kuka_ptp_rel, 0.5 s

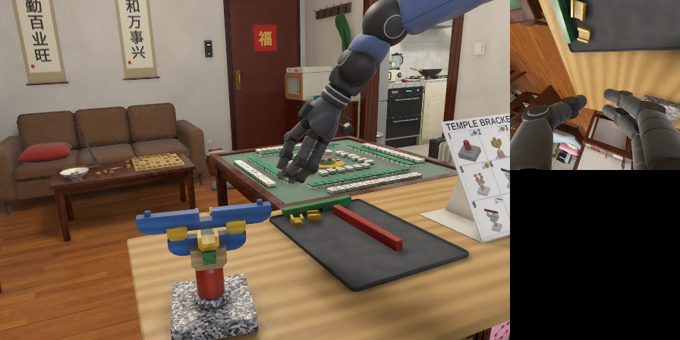R joints 110 23 -120 103 -33 0 -6, 845 101 194, 31 47 -83, -95 11 -29, 27, tips 0 -26 177, 15 24 178, -15 24 178. Torso joints 691. Base. Camera 61 411 430, 92 -28 -27, -30 -95 -4

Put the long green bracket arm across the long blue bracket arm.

PTP_REL {A1 -1.08, A2 1.50, A3 -4.39, A4 -9.61, A5 -0.45, A6 9.46, A7 -11.17}
GRIP(27.2)
SET_torso({t1 1.8})
